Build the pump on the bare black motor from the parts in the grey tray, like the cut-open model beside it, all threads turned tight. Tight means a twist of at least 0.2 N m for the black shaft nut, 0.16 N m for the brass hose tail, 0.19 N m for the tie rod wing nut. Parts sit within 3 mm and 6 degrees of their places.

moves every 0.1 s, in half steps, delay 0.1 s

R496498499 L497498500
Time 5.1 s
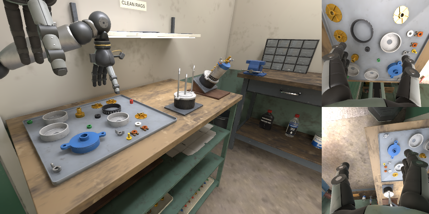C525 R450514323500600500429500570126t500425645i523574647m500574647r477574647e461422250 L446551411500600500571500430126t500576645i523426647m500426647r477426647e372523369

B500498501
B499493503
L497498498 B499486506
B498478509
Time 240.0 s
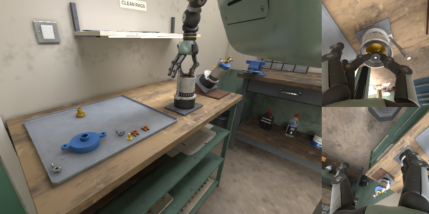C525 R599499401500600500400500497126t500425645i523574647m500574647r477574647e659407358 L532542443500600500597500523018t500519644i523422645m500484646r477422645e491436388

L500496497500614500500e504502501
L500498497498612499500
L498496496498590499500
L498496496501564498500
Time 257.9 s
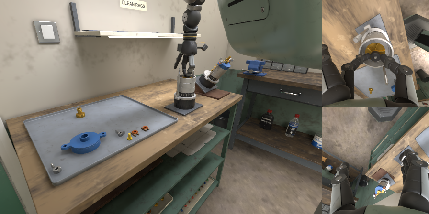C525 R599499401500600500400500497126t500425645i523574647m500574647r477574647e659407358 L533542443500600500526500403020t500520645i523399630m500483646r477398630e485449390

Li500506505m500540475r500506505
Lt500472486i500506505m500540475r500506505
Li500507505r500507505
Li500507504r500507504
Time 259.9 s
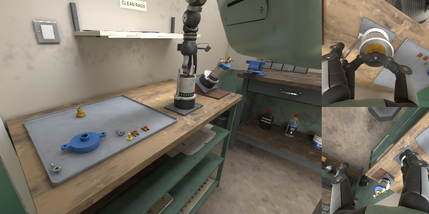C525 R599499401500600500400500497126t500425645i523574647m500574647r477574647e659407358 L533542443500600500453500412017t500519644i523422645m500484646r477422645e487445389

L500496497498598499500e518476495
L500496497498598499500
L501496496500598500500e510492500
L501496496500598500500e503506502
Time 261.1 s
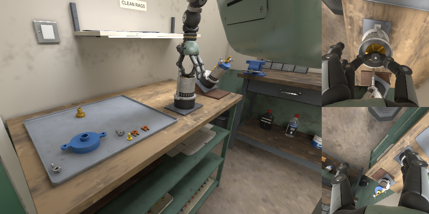C525 R599499401500600500400500497126t500425645i523574647m500574647r477574647e659407358 L533542442500600500427500568017t500519644i523422645m500484646r477422645e490439388

L501498496500532500500
L501496496500532500500
L501496496500532500500e504504501
L501496496500532500500
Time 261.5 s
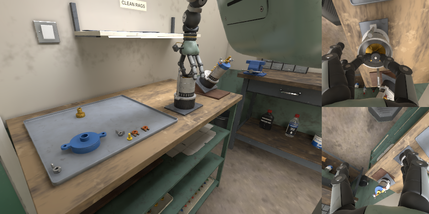C525 R599499401500600500400500497126t500425645i523574647m500574647r477574647e659407358 L533543442500600500446500584017t500519644i523422645m500484646r477422645e490438388

L501496496500530500500e500512503
L501496496500530500500
L501496496501532498500
L501496496500532500500
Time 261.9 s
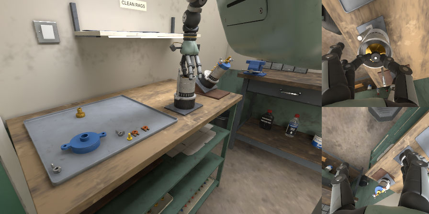C525 R599499401500600500400500497126t500425645i523574647m500574647r477574647e659407358 L533543442500600500467500594017t500519644i523422645m500484646r477422645e489439388

L501496496500532500500e506504502
L501496496500532500500
L501498496500532500500
L501496496500532500500e506504502
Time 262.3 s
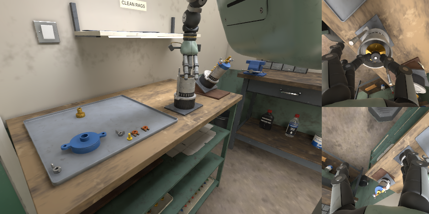C525 R599499401500600500400500497126t500425645i523574647m500574647r477574647e659407358 L533543442500600500491500600017t500519644i523422645m500484646r477422645e489439388

L501496496500532500500
L501498496498530499500e498514503
L501496496500524500500
L501496496500516500500
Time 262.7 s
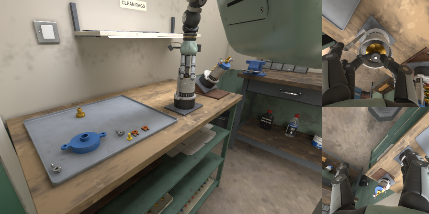C525 R599499401500600500400500497126t500425645i523574647m500574647r477574647e659407358 L533543442500600500513500599017t500519644i523422645m500484646r477422645e489439388

L501496496500512500500
L501496496500510500500
L501496496500512500500
L501496496500512500500
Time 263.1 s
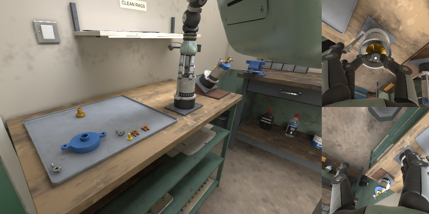C525 R599499401500600500400500497126t500425645i523574647m500574647r477574647e659407358 L533543442500600500522500597017t500519644i523422645m500484646r477422645e489439388

L501496496501510498500
L501496496501510498500
L500498497500496500500
hold
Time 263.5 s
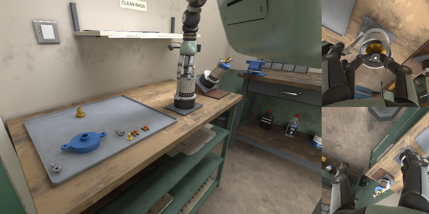C525 R599499401500600500400500497126t500425645i523574647m500574647r477574647e659407358 L533543442500600500529500596017t500519644i523422645m500484646r477422645e489439388

hold
hold
hold
L500496497500520500500
L499496494500536500500e503506502
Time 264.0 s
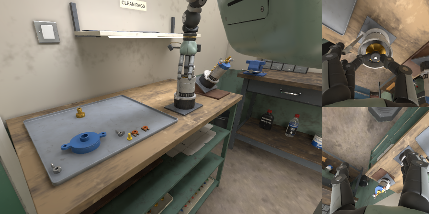C525 R599499401500600500400500497126t500425645i523574647m500574647r477574647e659407358 L533543442500600500525500597017t500519644i523422645m500484646r477422645e489439388

L499496494500528500500
hold
hold
L499496494500520500500
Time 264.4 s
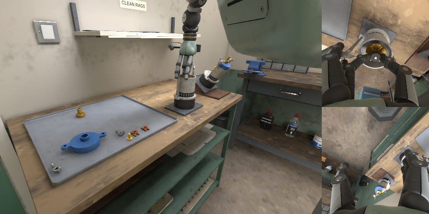C525 R599499402500600500400500497126t500425645i523574647m500574647r477574647e659407358 L532543442500600500542500591017t500519644i523422645m500484646r477422645e489439388

L499496494500536500500
L499498494500528500500
hold
L499496494
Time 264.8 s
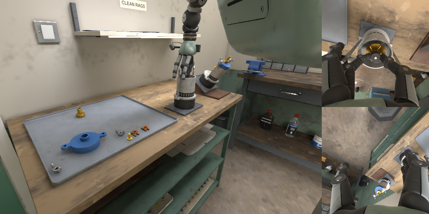C525 R599499401500600500400500497126t500425645i523574647m500574647r477574647e659407358 L532543443500600500556500583017t500519644i523422645m500484646r477422645e490438388

hold
L498498496500500500500
hold
hold
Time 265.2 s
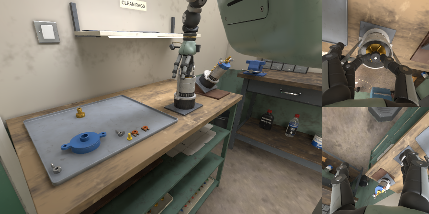C525 R599499401500600500400500497126t500425645i523574647m500574647r477574647e659407358 L532543443500600500556500583017t500519644i523422645m500484646r477422645e490438388

hold
L498498496500500500500
hold
hold
hold
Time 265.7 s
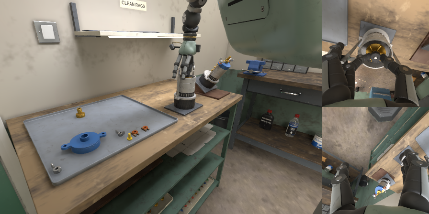C525 R599499401500600500400500497126t500425645i523574647m500574647r477574647e659407358 L532543443500600500556500583017t500519644i523422645m500484646r477422645e490438388

Lt500474486m500538477r500501500
Lt500487495m500520492
Lt500501500m500501500r500499500
Lm500499500r500499500
hold
Lt500500499
Lt500501500m500499500
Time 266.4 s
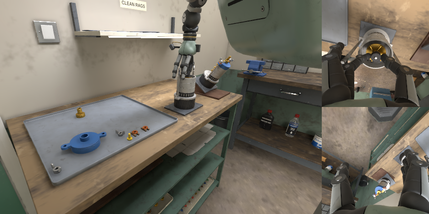C525 R599499401500600500400500497126t500425645i523574647m500574647r477574647e659407358 L532543442499600500556501583022t500522644i523422645m500482646r477421645e490438388

Lt500502500m500497500
L500498497t500502500
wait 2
L500492497i500489494m500499500r500489494
L500480497500502500500i500483491m500498500r500483490
L500462497i500485492r500483489
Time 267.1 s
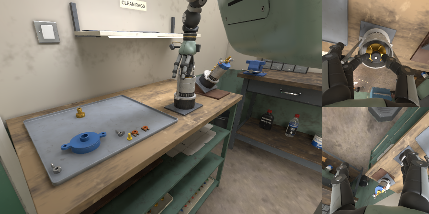C525 R599499401500600500400500497126t500425645i523574647m500574647r477574647e659407358 L532542442499600500556501583027t500524644i523421644m500479646r477420644e490438388

L500448497i500487491r500488492
L498446496i500491493r500491493
L498452496t500501501i500492493r500493495
L498468496
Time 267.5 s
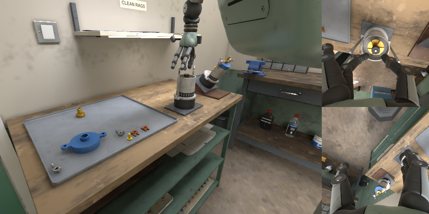C525 R599499401500600500400500497126t500425645i523574647m500574647r477574647e659407358 L533533442500600500557500582029t500524644i523403634m500477646r477402633e489432386

Lr500498498
L498496499
Lr500498498
hold
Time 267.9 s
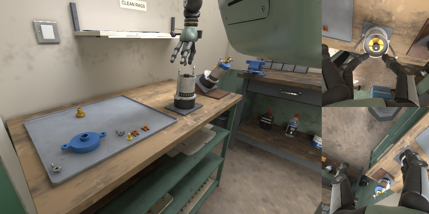C525 R599499401500600500400500497126t500425645i523574647m500574647r477574647e659407358 L533529442499600500557501582030t500525645i523398629m500477646r477399631e489430385

Lr500497497
hold
L497500498
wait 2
L496498495
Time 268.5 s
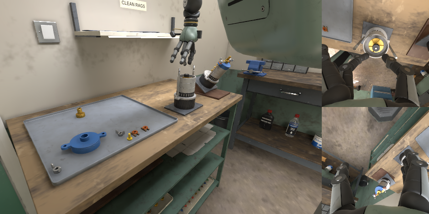C525 R599499401500600500400500497126t500425645i523574647m500574647r477574647e659407358 L532529442499600500557501582030t500525645i523398629m500477646r477399631e489430385

L482492480501494498500t500504500m500496500
L462484464501486498500t500507500m500492500
L435488440500476500500t500510500m500489500
L414500420500466500500t500512500m500488500
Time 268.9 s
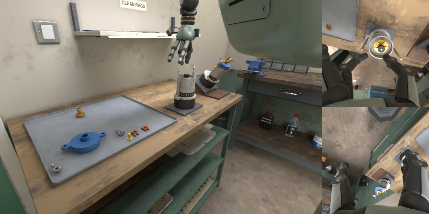C525 R600499401500600500400500497126t500425645i523574647m500574647r477574647e659407358 L527527437500600500551500586038t500529645i523398629m500473646r477399631e483428384

L405512412500458500500t500512500m500488500e389498459
L405524412500454500500t500513500m500488500
L410536415499452502500t500513500m500488500
L414544418497448500500t500513500m500488500
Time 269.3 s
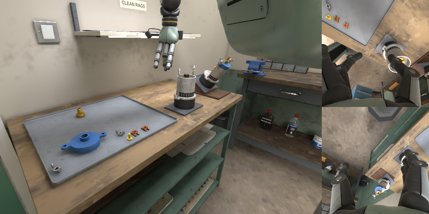C525 R599499401500600500400500497126t500425645i523574647m500574647r477574647e659407358 L507531419500600501521499598065t500541645i523398629m500459647r477399631e458428375

L414548418498448499500t500513500m500488500
L415548419500448500500t500513500m500488500
L415548419499448502500
L415548419499448502500t500506499e421558428
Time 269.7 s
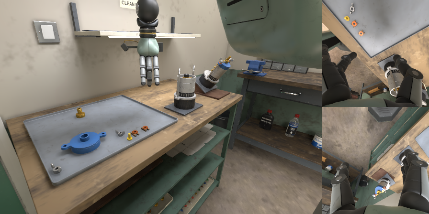C525 R599499401500600500400500497126t500425645i523574647m500574647r477574647e659407358 L487542402500600500481500598093t500556646i523398629m500445647r477399631e437436363

L414548418499448502500
L415546419500448500500
L417548420500448500500e438564393
L417548420500448500500e450566387
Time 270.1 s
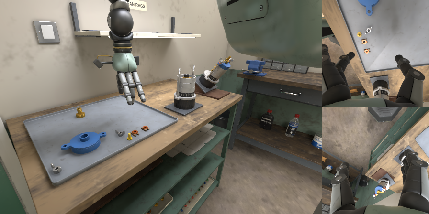C525 R599499401500600500400500497126t500425645i523574647m500574647r477574647e659407359 L468552385500600500444500583099t500559645i523398629m500442647r477399631e420449344

L415548419499448502500t500501500e459562381
L417546420499450502500
L420546422499452502500
L430544432502456501500e493524402
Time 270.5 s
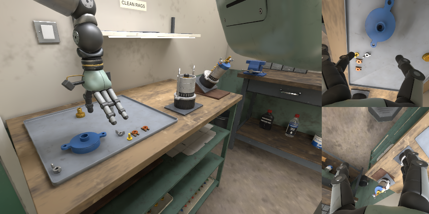C525 R599499401500600500400500497126t500425645i523574647m500574647r477574647e659407358 L449563368500600500417501555100t500560645i523398629m500442647r477399631e410463316

L453544452500470503500e499510446
L476540476500484503500e501502488
L493524493e500500503
hold
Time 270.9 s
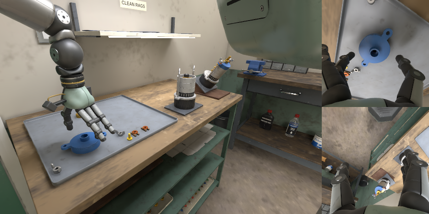C525 R599499401500600500400500497126t500425645i523574647m500574647r477574647e659407359 L439573359500600500407500538100t500560645i523398629m500442647r477399631e410466302

L503498500
hold
hold
hold
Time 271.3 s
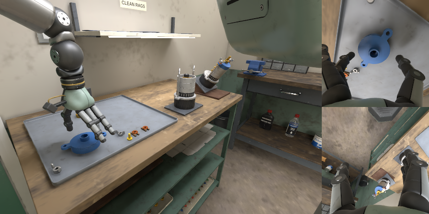C525 R599499401500600500400500497126t500425645i523574647m500574647r477574647e659407359 L439573359499600500407499538100t500560645i523398629m500442647r477399631e410466302

L504498501
L506498502
hold
hold
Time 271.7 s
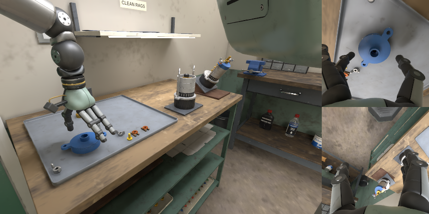C525 R599499401500600500400500497126t500425645i523574647m500574647r477574647e659407359 L440573360499600500407499538100t500560645i523398629m500442647r477399631e410466303

hold
L503516492
L504534491498500499500
L505536493
L502528497
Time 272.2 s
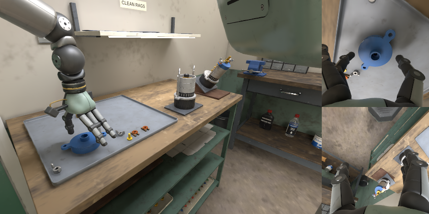C525 R599499401500600500400500497126t500425645i523574647m500574647r477574647e659407359 L440577359500600499407500538100t500560645i523398629m500442647r477399631e410466305

L502516497
hold
hold
hold
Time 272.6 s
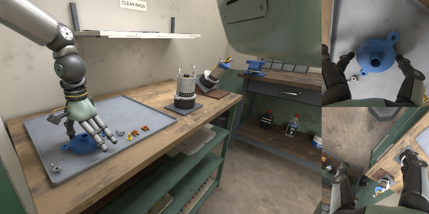C525 R599499401500600500400500497126t500425645i523574647m500574647r477574647e659407359 L440581359500600499407500538100t500560645i523398629m500442647r477399631e410466307

Lt500497500m500501500r500498498
Lt500494500m500505500
Lt500491500m500508500
Lt500492500m500505500
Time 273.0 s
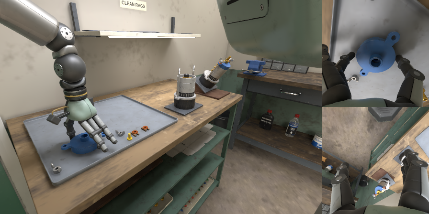C525 R599499401500600500400500497126t500425645i523574647m500574647r477574647e659407359 L440581358500600499407500538095t500557645i523398629m500444647r477400632e410466307

Lt500498501i500501501m500505501r500498498
Lt500496501i500504503m500509501r500501501
Lt500493501i500506505m500512500r500504504
Li500506505r500506505
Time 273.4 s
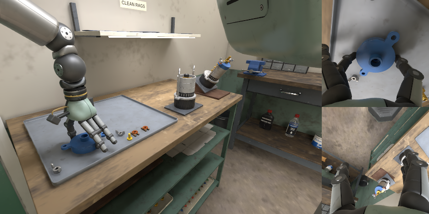C525 R599499401500600500400500497126t500425645i523574647m500574647r477574647e659407359 L440581358500600499407500538086t500554645i523400631m500450647r477401633e410466307

Lt500490500i500506505m500513499r500507505
Lt500489500i500506505r500507505
Li500507504
Li500507504m500514500r500505503
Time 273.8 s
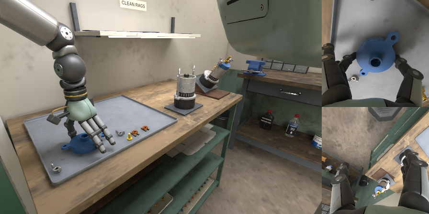C525 R599499401500600500400500497126t500425645i523574647m500574647r477574647e659407359 L440581359500600499407500538084t500552645i523407636m500451647r477409639e410466307

Li500507504r500504503
L503494500i500507504r500504502
L503476500
L508456503i500506503m500514499r500501500
